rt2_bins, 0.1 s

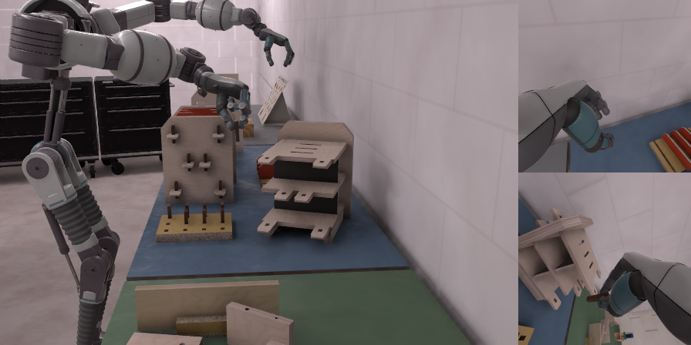R 592 -563 310, 7 -66 -75, 95 -20 26, 0, tips 22 46 153, 26 70 154, 9 56 79. L 812 356 416, -1 -47 -88, -100 2 -1, 42, tips 21 -27 153, 34 -89 154, 9 -89 154. Base. Camera 549 -2011 565, 7 96 -26, 100 -7 -1

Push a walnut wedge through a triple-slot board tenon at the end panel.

0 144 134 136 128 127 126 255 128 128 128 128 128 128 128 128 128 128 128 128 128 128 128 165 128 128 128 128 128 128 128 128 128 128 128 128
